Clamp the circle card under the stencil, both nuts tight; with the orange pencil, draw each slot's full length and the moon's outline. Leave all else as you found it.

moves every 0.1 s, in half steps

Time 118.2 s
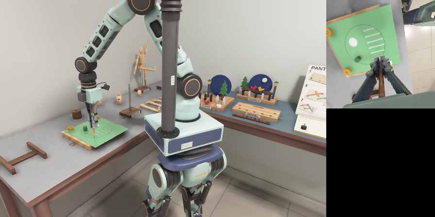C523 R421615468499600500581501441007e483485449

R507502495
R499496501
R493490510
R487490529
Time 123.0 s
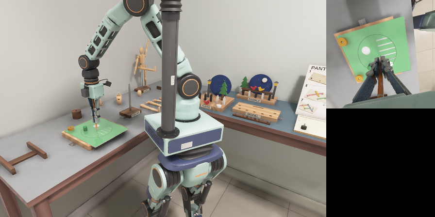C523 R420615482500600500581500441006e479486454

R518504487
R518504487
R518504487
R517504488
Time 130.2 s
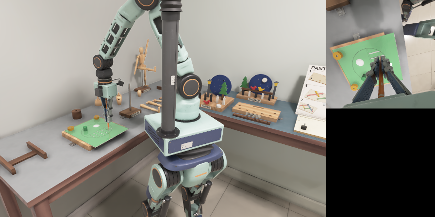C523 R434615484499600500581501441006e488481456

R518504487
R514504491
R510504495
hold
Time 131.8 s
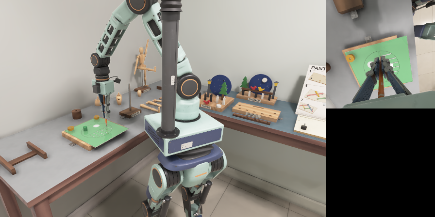C523 R428615495500600499581500441006e481484460

R499506499
R504506496
R511506491
R518506487
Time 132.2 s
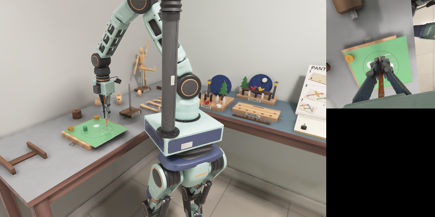C523 R429615494499600500581501441006e482484459

R519506485
R519506485
R519506485
R519506485
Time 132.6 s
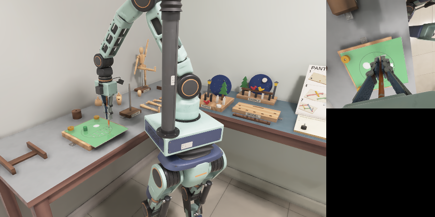C523 R433615491499600500581501441006e485482459

R521506486
R521506486
R519504485
R514504488
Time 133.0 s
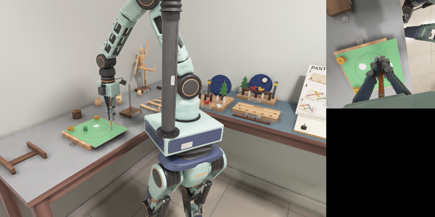C523 R436615489499600500581501441006e488481458

R508504494
hold
hold
R500492500500498497500
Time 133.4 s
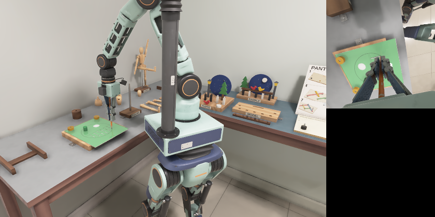C523 R437615488499600500581501441006e489480458

R499484501500492497500
R493486502500482500500
R486494503501468501500
R480500506501454501500
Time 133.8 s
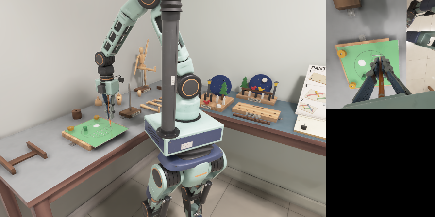C523 R435612489500600501590500457006e490480459

R475500507500440500500
R471498508501426501500
R466500510503414503500
R464500510503408503500
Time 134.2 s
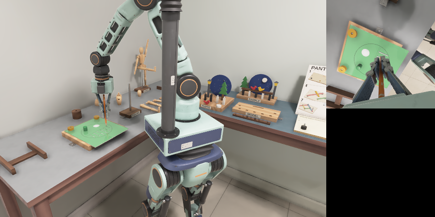C523 R428612491499600501599501514006e487481462

R462500511503402503500
R461498510503400503500e481510518
R462498511503400503500
R462498511503402503500
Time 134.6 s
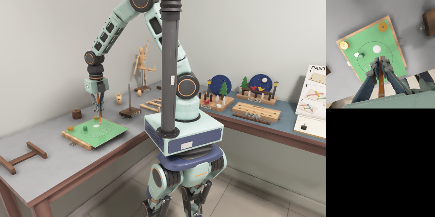C523 R420612493496600501564502577006e483483466

R464500510503406503500
R468500508503414500500
R472500507503428500500
R478498507501440501500
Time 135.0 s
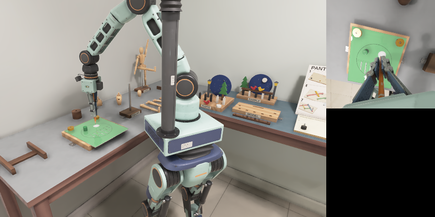C523 R413612495496600500509501600006e480485472

R483500506500454503500
R489504503501470501500
R493508502501482501500
R496508502
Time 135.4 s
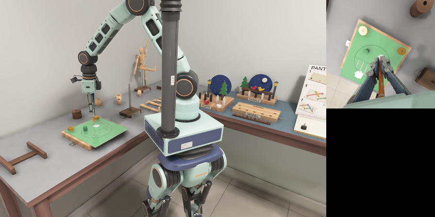C523 R411613496495600499488500599006e478486475

R499504501500498500500
R500500500
hold
hold
R499504499500502500500
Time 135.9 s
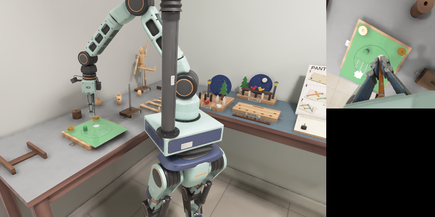C523 R411613496495600499488500599006e478487475

R497510497500506500500
R497510497500508500500
R497508500500512500500
R499508504500522500500
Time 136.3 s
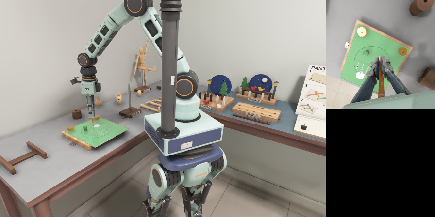C523 R410615495495600500494500600006e477487474

R500508506500532500500
R499508507501538499500
R500506508501540499500
R502506510500540500500
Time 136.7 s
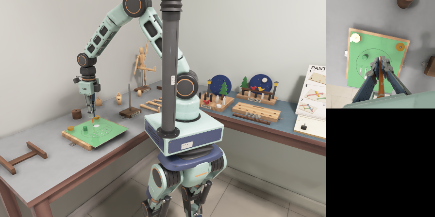C523 R410615496496600501520500598006e475488473

R503506508501540501500
R503506508503540500500
R502506507501540499500
R503506508500540500500
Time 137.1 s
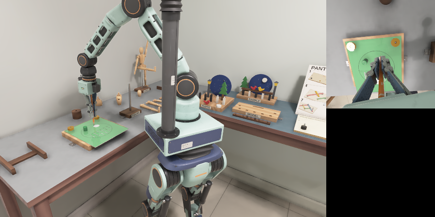C523 R410615498496600502548500588006e475488470

R506506508500540500500
R506506508503542500500
R506506508501540499500
R506506505501540499500
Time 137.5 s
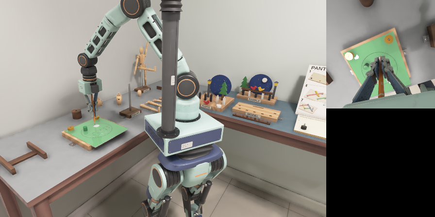C523 R411615499497600503571500570006e474488468

R507506507501540499500
R509506505501540499500
R509506505500540500500
R509506505501540499500
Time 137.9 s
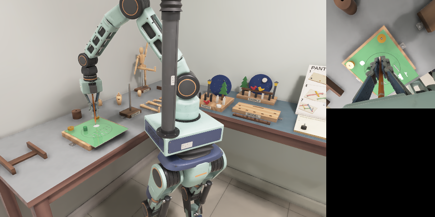C523 R412615500498600504589500546006e474488466

R509506503501540499500
R509506503501540499500
R511506502501540499500
R510506501501540499500
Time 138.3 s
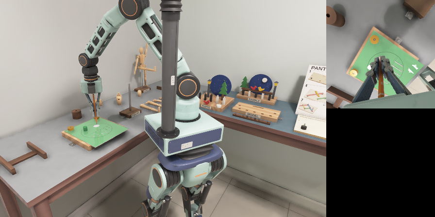C523 R414615500499600505598500519006e473489464

R510506501501540499500
R510506501500540497500
R511506500500542497500
R510506498501540499500
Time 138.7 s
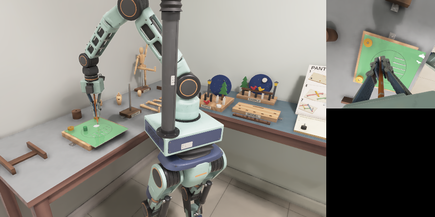C523 R415615500501600505599500489006e473489461

R511506497501540499500
R511506497500540497500
R510506498500540497500
R508506497500540497500
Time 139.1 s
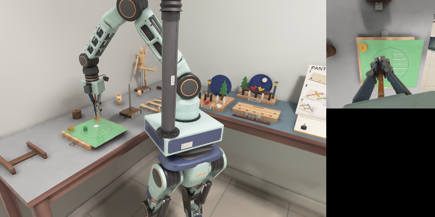C523 R416615499502600505592500460006e472490458

R510506495500540497500
R510506495500540497500
R510506493500540497500
R510506493500540497500
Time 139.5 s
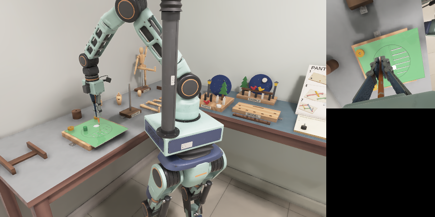C523 R417615498503600504576500435006e472490456

R508506491500540497500
R507506493499540499500
R507506493499540499500
R505506491500540497500
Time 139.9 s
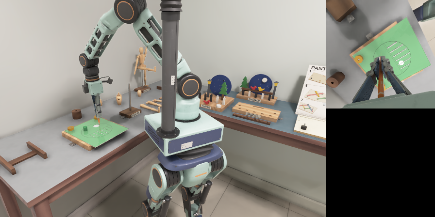C523 R418615497504600503554500416006e471491453

R505506491500540497500
R504506490500540497500
R504506490499540499500
R504506490499540499500
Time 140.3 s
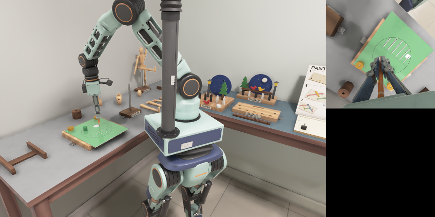C523 R418615495505600502527501404006e470492450

R502506489497540497500
R501506490497540497500
R501506490499536499500
R501506493499524499500
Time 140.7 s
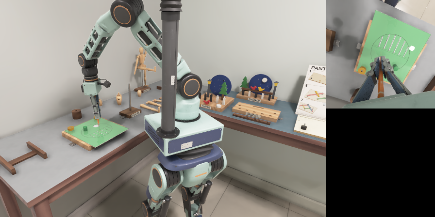C523 R418615494505600501498501400006e469493448

hold
hold
hold
R501496499
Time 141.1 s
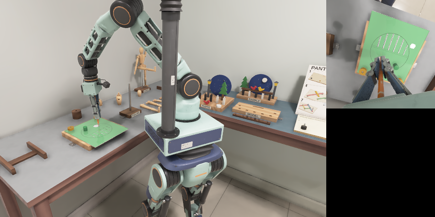C523 R418615494505600500494501400007e469494447

R500486500499504499500
R497486503500514500500
R492494506500522503500
R489502506500528503500
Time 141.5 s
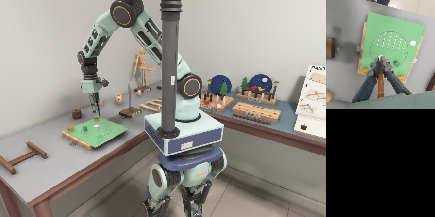C523 R417613494505600499482500402006e469494447

R488502508502532504500
R489500506502532504500
R489500506502532504500
R488502508502532504500
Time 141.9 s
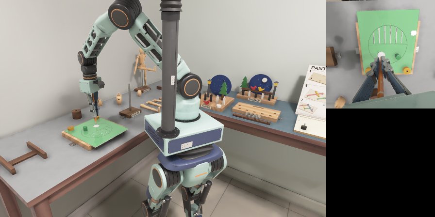C523 R414613496502600500459500409006e468495446

R488502508502532504500
R492500506503526503500
R494500503501518501500
hold
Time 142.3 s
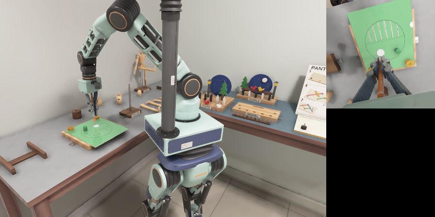C523 R413613497500600501444501417006e466497444

hold
hold
hold
R499506501501502501500
R496510502500502503500
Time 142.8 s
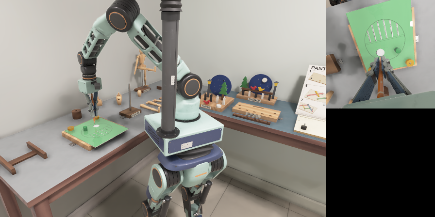C523 R412614497499600501443501418006e466497444

R497510500
R499508499500498500500
R499508499500488500500
R497508497500476500500
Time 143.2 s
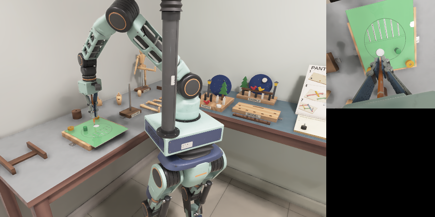C523 R412615497499600501449501414006e465497445

R496506496500466500500
R494506495500462500500
R495506493497460500500
R494504492496460502500
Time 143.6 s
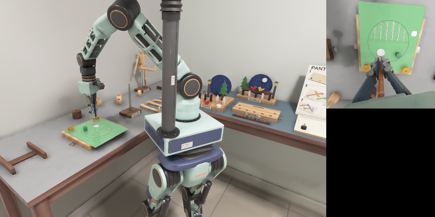C523 R412615497500600501474501404007e466496447

R495504490499460501500
R495504490499460501500
R498504490497458500500
R498506493497460500500
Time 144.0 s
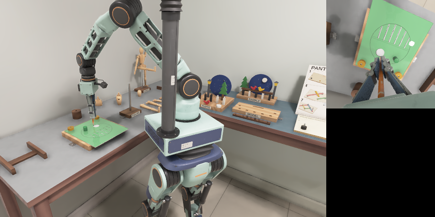C523 R411615496499600501503501400007e468494450

R500506492499460501500
R501504490499458501500
R501504490497458500500
R501506493497460500500
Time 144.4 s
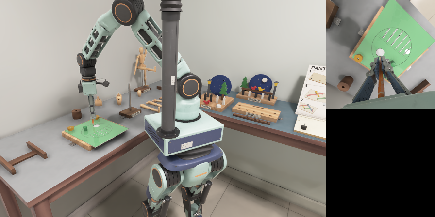C523 R412615495498600500532501405007e469492453

R503504491499460499500
R504504490499460499500
R504506493499460499500
R504506493496460499500
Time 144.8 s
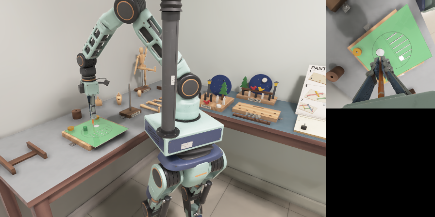C523 R412615494498600501555502417007e471491455

R505506491497460497500
R507506493499460499500
R507506493499460499500
R508506494497458497500
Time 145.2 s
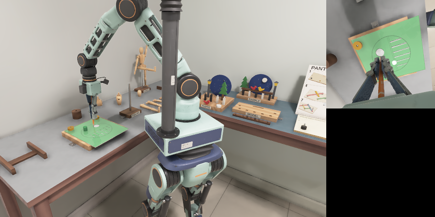C523 R413615494498600500580501439007e472490458

R508506494497460497500
R508506494497460497500
R510506495500460497500
R510506495500460497500
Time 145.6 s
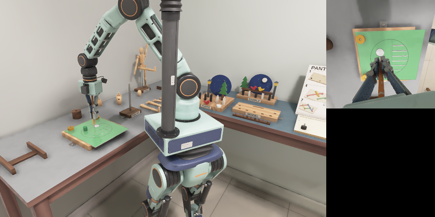C523 R413615493498600500594502465007e473489461

R511506497498460496500
R510506498498460496500
R508506500498460496500
R510506501500460497500
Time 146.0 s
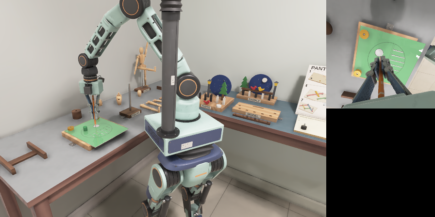C523 R415615493500600499600500494007e474488463

R507506501499460499500
R509506503499460499500
R509506503500460497500
R509506503500460497500
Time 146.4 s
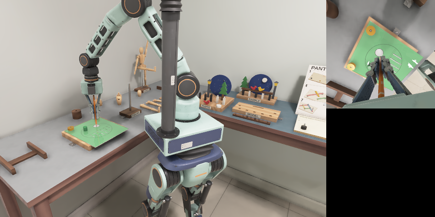C523 R416615494500600499597501524007e476487466

R509506505500460497500
R507506504500460497500
R507506504501460499500
R504506504501460499500
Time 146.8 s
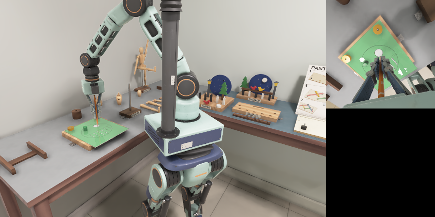C523 R416615494500600499586501551007e477487468

R506506505500460497500
R505506507500462497500
R505506507501462499500
R505506507501460499500
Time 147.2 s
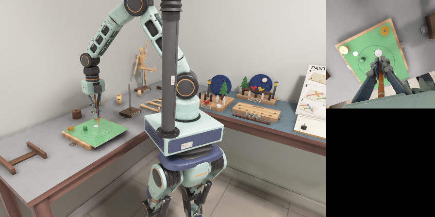C523 R417615495501600499568500574007e477487471

R505506507501458499500
R502506507501462499500
R503506506501478499500
R503506503501492499500
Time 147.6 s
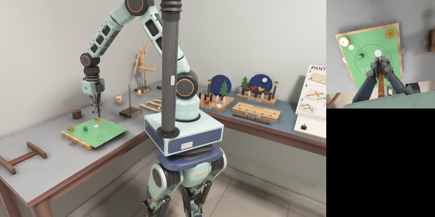C523 R417615496501600499551500586007e478487473

hold
hold
R500486500
R496464502500500500500
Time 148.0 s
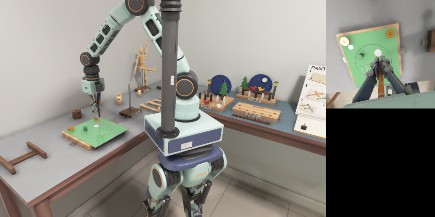C523 R417613496501600500550500586007e478486473

R485448505
R473448508
R466460510500500500500
R466472510
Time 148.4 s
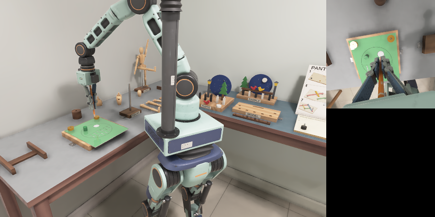C523 R411603498500600500550500586007e480485472

R479486508
hold
hold
hold
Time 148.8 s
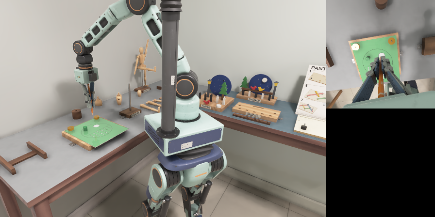C523 R409602499500600500550500586006e479486473

R479496519
R458494543501498501500
R436494566501496501500
R421492582501494501500
